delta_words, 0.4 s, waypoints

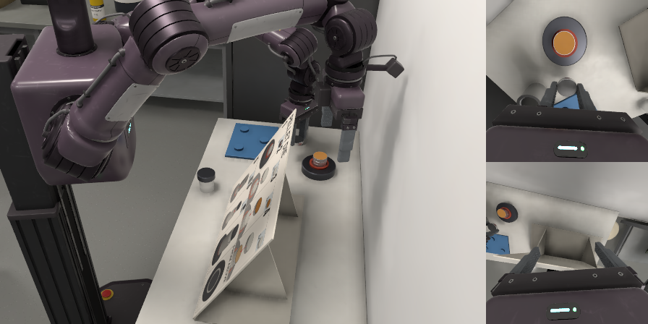R 178 507 748, 0 100 0, 11 0 -99, 110. L 155 750 1104, -1 100 0, -72 -1 -69, 38. Base. Camera 830, 0 60 80, 100 0 0

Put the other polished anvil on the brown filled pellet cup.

R left 1 near 1 tipaway 0 L right 59 up 7 near 46 tipaway 0 close 6 B500500500
